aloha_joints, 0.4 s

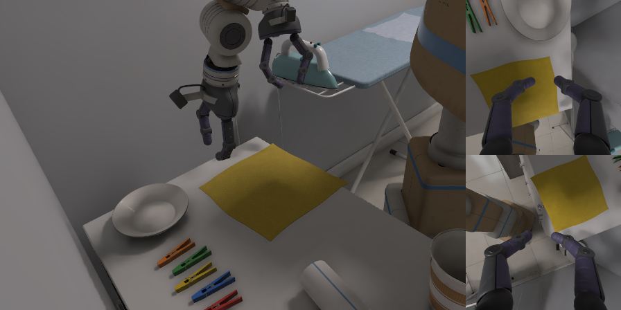R joints 104 1 -93 71 -68 30 146, 394 41 1100, -15 42 -89, 92 38 3, 31, tips 0 -27 145, 0 21 145. L joints 117 22 -126 81 -57 17 -79, 527 242 1063, 25 -6 -97, 62 -76 21, 31, tips 0 26 145, 0 -21 145. Torso joints 581. Camera 342 819 1452, 21 -80 -56, -98 -16 -13
[2.041, 0.392, -2.197, 1.417, -1.000, 0.303, -1.381, 0.25, 0.000, 0.026, 0.145, 0.000, -0.021, 0.145, 1.821, 0.019, -1.631, 1.245, -1.186, 0.516, 2.543, 0.25, 0.000, -0.027, 0.145, 0.000, 0.021, 0.145, 0.581]

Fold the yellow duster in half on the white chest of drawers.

[2.016, 0.287, -2.214, 1.388, -1.044, 0.228, -1.297, 0.29, 0.000, 0.027, 0.146, 0.000, -0.026, 0.147, 1.669, 0.148, -1.504, 1.419, -1.107, 0.273, 2.824, 0.28, 0.000, -0.027, 0.146, 0.000, 0.026, 0.146, 0.581]
